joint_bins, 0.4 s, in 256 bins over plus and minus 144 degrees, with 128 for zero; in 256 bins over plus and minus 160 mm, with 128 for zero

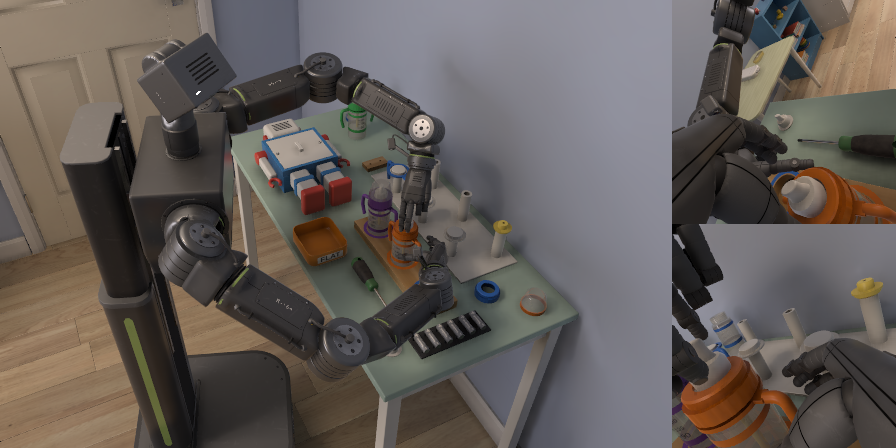R joints 59 29 -75 74 134 -38 -5, 544 31 91, -46 78 -42, 86 51 0, 81, tips 12 -8 104, 18 86 105, 3 86 105, -11 85 102, -23 82 89. L joints 96 31 -102 79 132 -68 -73, 524 65 166, 0 0 -100, 34 94 0, 76, tips 14 5 105, 19 -84 105, 5 -83 105, -8 -33 52, -18 -33 47. Torso joints 646. Base. Camera 241 -1026 1147, 8 74 -67, 99 -10 0

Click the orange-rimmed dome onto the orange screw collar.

142 134 115 139 115 138 147 255 128 128 128 128 128 128 128 128 128 128 128 128 128 128 128 131 130 126 129 126 135 140 234 127 127 128 128 129 128 129 129 128 128 128 129 128 128 129 128 128 128 128
